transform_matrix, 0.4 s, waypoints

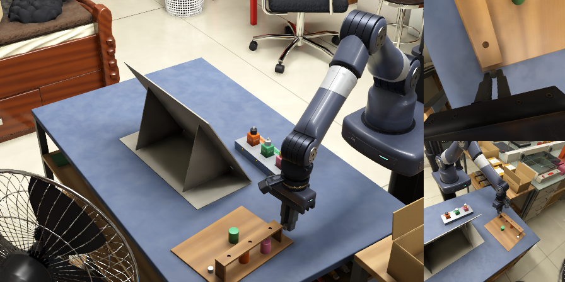R 619 146 44, 9 1 -100, 7 -100 0, 13. Base. Camera 1508 997 1150, -50 -65 -57, -79 61 -1
matrix: 0.994 0.069 0.085 0.619 0.069 -0.998 0.005 0.146 0.085 0.001 -0.996 0.044; gripper: 0.013
base: 0.000 0.000 0.000

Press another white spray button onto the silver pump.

matrix: 0.996 0.045 0.081 0.591 0.045 -0.999 0.005 0.114 0.081 -0.002 -0.997 0.108; gripper: 0.000
